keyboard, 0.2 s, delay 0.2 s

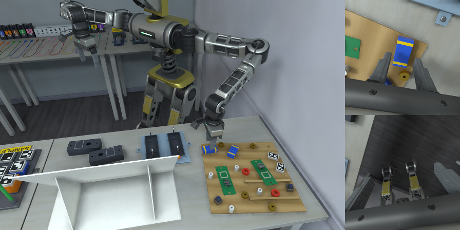R -397 462 968, 0 100 0, -74 0 67, 110. L 148 713 678, 0 100 0, -18 0 98, 41. Base. Camera 772, -2 63 77, 100 2 0

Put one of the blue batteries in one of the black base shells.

L> f14 q1
